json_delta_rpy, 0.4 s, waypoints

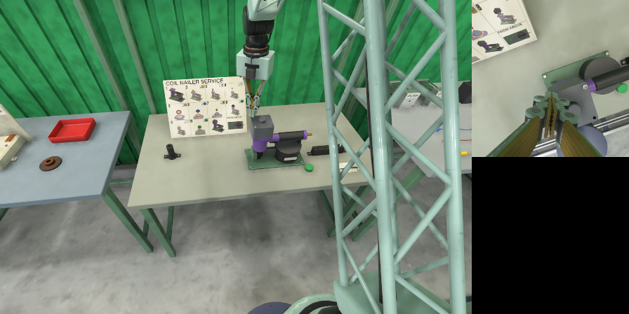R 817 28 267, -3 0 -100, -48 -88 2, 0. Camera 58 200 815, 67 -9 -73, -13 -99 0

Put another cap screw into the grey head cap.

{"arm": {"position": {"x": -0.4, "y": -2.2, "z": -2.0}, "rotation": {"roll": 0.2, "pitch": -0.1, "yaw": 1.2}}}
